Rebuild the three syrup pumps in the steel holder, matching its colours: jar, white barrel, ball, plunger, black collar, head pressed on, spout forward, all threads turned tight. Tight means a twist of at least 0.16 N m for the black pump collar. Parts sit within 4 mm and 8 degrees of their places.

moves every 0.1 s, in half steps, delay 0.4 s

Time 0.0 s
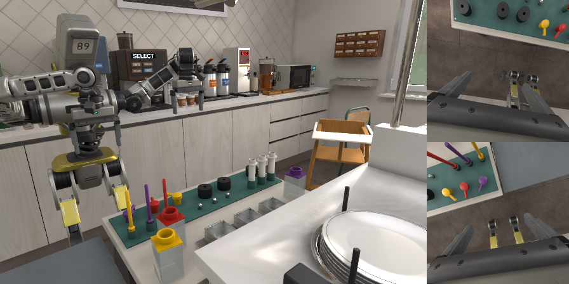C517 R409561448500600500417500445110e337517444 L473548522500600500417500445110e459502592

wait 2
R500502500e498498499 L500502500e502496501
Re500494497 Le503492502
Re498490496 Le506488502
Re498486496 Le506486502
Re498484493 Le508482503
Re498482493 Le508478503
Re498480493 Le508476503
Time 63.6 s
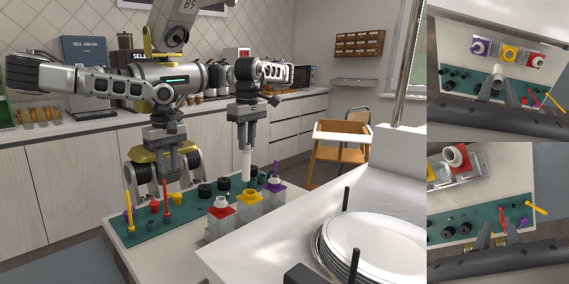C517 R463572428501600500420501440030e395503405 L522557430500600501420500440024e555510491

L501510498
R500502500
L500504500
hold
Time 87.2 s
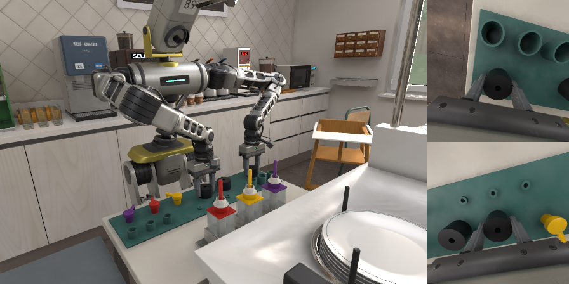C517 R489612468500600500420500440051e453522416 L537612511500600500420500440051e570525567

R488436415500492500500 L521438420500492500500e518486441
R489436410499492502500 L522436416500492500500e516486434
R491438407499490502500 L522438416500492500500e513486434
R496438408500490500500 L523438414500490500500e510484432
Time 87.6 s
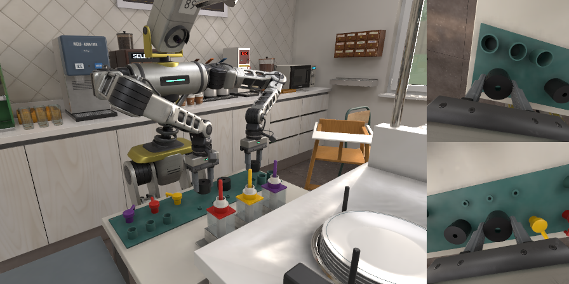C517 R487602460501600500422501437051e444512410 L539603504500600500422500437051e572523562

R498440408500490500500 L523438414500488500500e507480432
R504440407500490500500 L522438413500488500500
R507440406499490502500 L525440413498490499500
R512440406499492502500 L526442414498492499500
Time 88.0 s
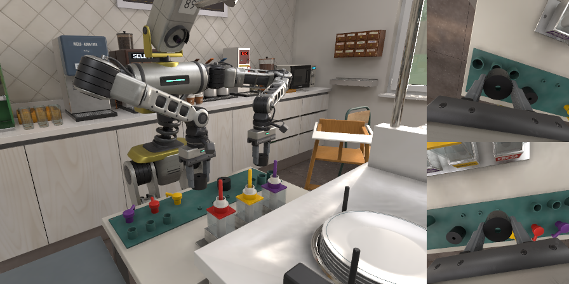C517 R485589440501600500427500432051e427502405 L544589485500600500426500433051e575520547

R516442408500492500500 L525442416500492500500
R516444411500492500500e495482504 L523444419500492500500
R517450417500492500500 L519450424498492499500
R517464435499492502500 L517464439498492499500
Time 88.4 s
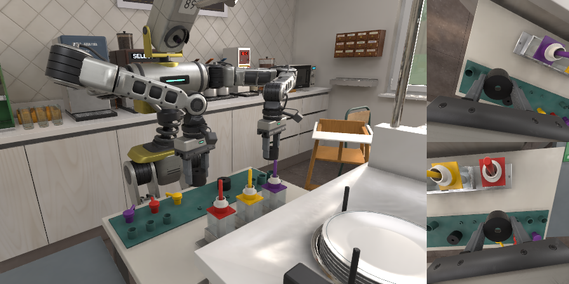C517 R486574418500600500432500427051e418498404 L550574464500600500432500426051e575515532

R514480455497492500500 L512480456500494500500
R507496478 L506496476
R502506494 L502506494
R500508500500500500500 L502508501
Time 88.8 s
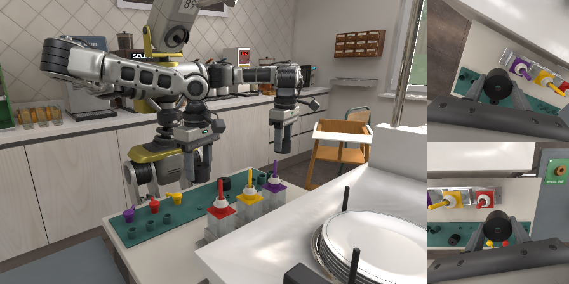C517 R490563400500600501436501423051e419495405 L554563448500600500437500422051e572511518

R500506500 L502508501
R500504500
R500504500
L499500502
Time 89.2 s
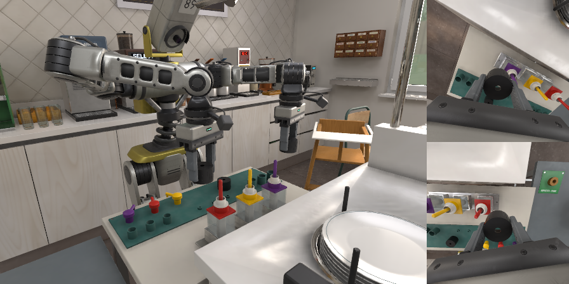C517 R491563397500600500438500422051e420496405 L555564445500600500438500422051e571512515

hold
L500500500
hold
R502500501 L497500498
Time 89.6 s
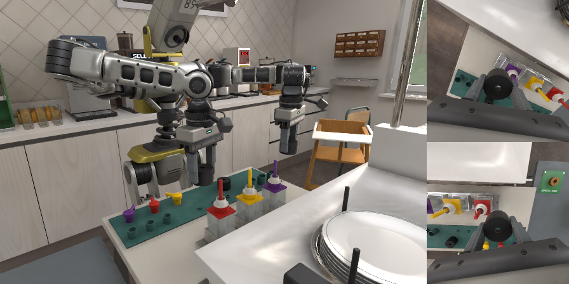C517 R491564397500600500438500422051e420497405 L555564445500600500438500422051e571512516

R511500509 L489500491
R522500517 L478500483e492490481
R536500528 L464502472e486492466
R546504536 L454504464
R541516532 L458516470
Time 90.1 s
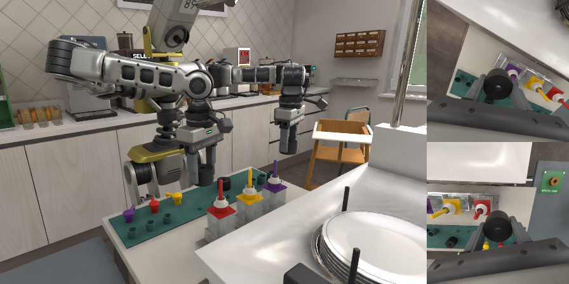C517 R491564397500600500438500422051e421497405 L554564445500600500438500422051e570512515

R527530521 L470528480
R514540508 L485540491
R503544502 L497546498
R500536500 L500540500
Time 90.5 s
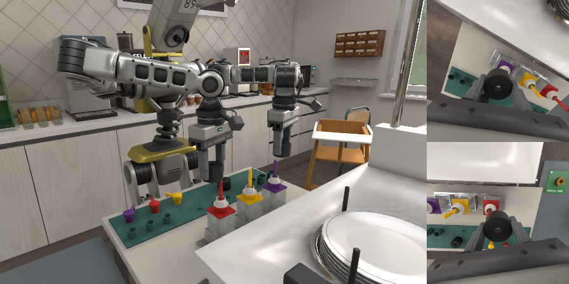C517 R499565404500600500438500422051e429497407 L546565439500600500438500422051e567512507

R500528500 L500528500
R500528500 L498528499
R500534500 L498534499
R498536499 L500538500
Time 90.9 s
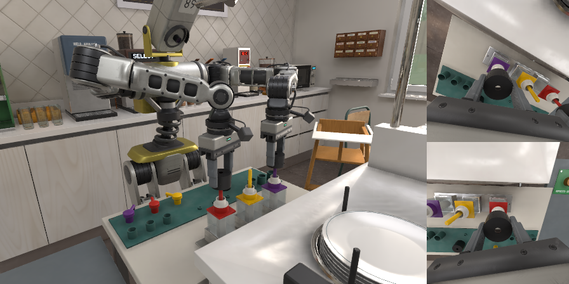C517 R502574406500600500438500422051e432501406 L544574437500600501438500422051e566516505

R498536499e504510501 L500534500
R498530499 L500528500e498510499
R500520500 L500522500e500504503
R500510500 L500512500
